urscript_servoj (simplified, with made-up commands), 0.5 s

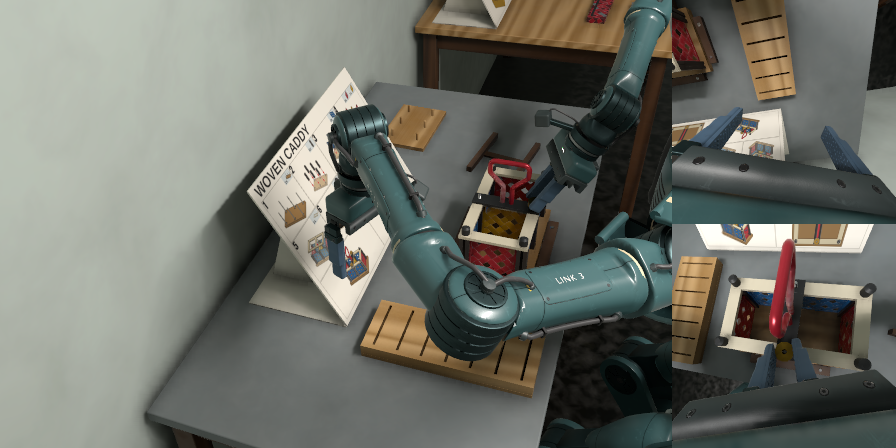R joints 114 19 -104 131 -108 60 78, 343 40 126, 39 36 -85, 67 -74 -1, 23. L joints 130 70 -113 98 105 -103 27, 417 398 215, 0 0 -100, 0 100 0, 110. Torso joints 281. Base. Camera -171 993 954, 57 -52 -63, -72 -69 -8
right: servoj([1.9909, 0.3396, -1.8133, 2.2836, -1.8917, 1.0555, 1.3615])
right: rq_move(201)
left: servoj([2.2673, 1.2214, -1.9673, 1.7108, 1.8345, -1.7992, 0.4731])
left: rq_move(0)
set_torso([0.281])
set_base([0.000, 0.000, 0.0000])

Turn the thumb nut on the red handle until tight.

right: servoj([2.0319, 0.0149, -1.7707, 2.1019, -1.7174, 1.4872, 2.2037])
right: rq_move(255)
left: servoj([2.2688, 1.2198, -1.9664, 1.7100, 1.8358, -1.8015, 0.4739])
set_torso([0.280])
set_base([0.000, 0.000, -0.0001])
